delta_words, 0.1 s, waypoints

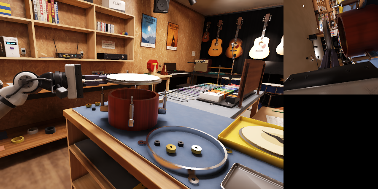R -135 86 549, 91 -3 40, 2 100 1, 6. Base. Camera 263, 1 24 97, 100 -5 0

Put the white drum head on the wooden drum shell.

R right 6 down 11 near 11 tipaway 0 close 6 B500500500
